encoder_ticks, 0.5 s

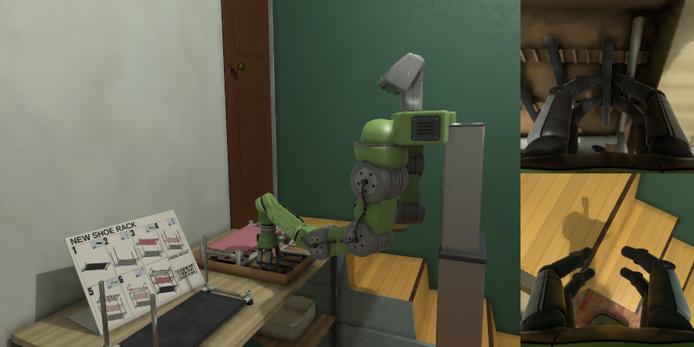R joints 62 -12 63 72 146 108 -125, 331 -672 893, 26 -49 -83, -88 -47 0, 40, tips 18 -28 147, 18 28 147, -18 28 147, -18 -28 147. L joints -24 12 47 51 56 -143 -10, 533 -6 807, -1 0 -100, 1 100 0, 14, tips 19 15 147, 18 -15 146, -18 -15 147, -18 15 147. Torso joints 623. Base. Camera -138 1233 1373, 49 -86 -14, -87 -49 -3
2757,1915,2761,2869,3706,3278,625,40,18,-28,147,18,28,147,-18,28,147,-18,-28,147,1774,2181,2583,2634,2688,422,1931,14,19,15,147,18,-15,146,-18,-15,147,-18,15,147,623,0,0,2048

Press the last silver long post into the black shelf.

2756,1915,2761,2869,3705,3278,625,41,18,-28,147,18,28,147,-18,28,147,-18,-28,147,1774,2181,2570,2641,2677,437,1918,15,19,15,147,18,-16,146,-18,-16,146,-18,17,147,623,0,0,2048
